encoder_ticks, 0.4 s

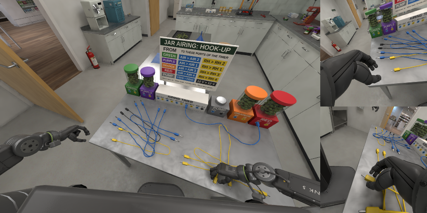R joints -41 84 -17 120 -66 25 118, 208 -268 20, -28 18 -94, 54 84 0, 21, tips 13 22 105, 20 56 105, 5 56 105, -8 34 56, -18 33 50. L joints 101 117 -128 123 83 -29 14, 331 399 141, 4 -37 -93, -100 -9 -1, 21, tips 13 -22 105, 20 -56 106, 5 -56 105, -8 -34 56, -18 -33 50. Torso joints 839. Base. Head 4 50. Camera 127 5 655, 64 4 -77, 7 -100 0
1579,2999,1860,3409,1293,2328,3391,21,13,22,105,20,56,105,5,56,105,-8,34,56,-18,33,50,3201,3384,594,3451,2997,1718,2208,21,13,-22,105,20,-56,106,5,-56,105,-8,-34,56,-18,-33,50,839,0,0,2048,2092,2617

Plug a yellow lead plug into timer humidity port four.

1581,2974,1862,3401,1253,2341,3410,14,13,27,104,20,53,105,5,52,105,-8,34,55,-17,33,50,3201,3385,595,3452,2996,1718,2209,21,13,-22,105,20,-56,106,5,-56,105,-9,-34,56,-18,-33,50,839,0,0,2048,2092,2617
